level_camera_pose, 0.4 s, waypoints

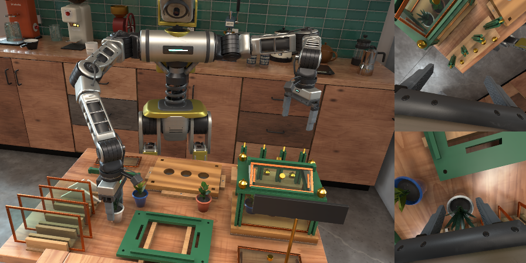R -224 688 792, 1 100 0, -13 0 -99, 66. L 361 455 1003, 0 100 0, -44 0 90, 110. Base. Camera 735, 2 46 89, 100 -5 0
R444672448501600500487500401066 L590614501500600500456500590110 B500500500

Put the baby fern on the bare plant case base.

R444672448500600500487500401063
